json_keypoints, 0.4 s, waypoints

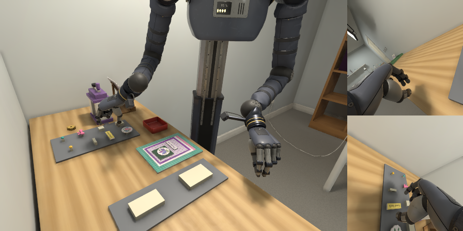R 205 -456 97, -20 -15 -97, 11 -98 13, 35, tips 15 13 125, 15 81 126, 6 44 74, -10 40 66, -22 40 59. L 444 71 74, 48 1 -88, -88 4 -48, 13, tips 15 -33 125, 24 -60 126, 6 -60 125, -10 -41 66, -21 -39 60. Base. Camera 883 -200 477, -89 1 -45, 0 100 2
{"right": {"points": [228.8, -437.3, 213.2, 202.3, -428.7, 93.3, 208.2, -482.7, 100.6], "thumb": [14.7, 12.6, 124.8], "index": [15.2, 80.9, 125.6], "middle": [6.2, 43.8, 74.0], "ring": [-9.8, 40.3, 65.7], "little": [-21.6, 39.5, 59.1]}, "left": {"points": [386.5, 70.1, 179.5, 429.6, 71.9, 66.3, 458.3, 70.7, 82.0], "thumb": [14.8, -32.7, 124.8], "index": [23.9, -60.3, 125.6], "middle": [6.0, -60.4, 125.3], "ring": [-10.0, -40.6, 66.5], "little": [-21.4, -39.5, 59.7]}, "base": [0.0, 0.0, 0.000]}

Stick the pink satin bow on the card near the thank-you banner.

{"right": {"points": [215.0, -514.6, 211.3, 198.8, -493.6, 91.1, 180.7, -544.8, 97.0], "thumb": [14.7, 12.7, 124.8], "index": [15.2, 81.1, 125.6], "middle": [6.2, 43.8, 74.1], "ring": [-9.8, 40.4, 65.8], "little": [-21.3, 39.5, 59.4]}, "left": {"points": [386.4, 70.2, 179.3, 429.4, 72.1, 66.0, 458.3, 70.9, 81.7], "thumb": [14.7, -32.0, 124.7], "middle": [6.0, -60.6, 125.3], "little": [-21.2, -39.5, 59.8]}}
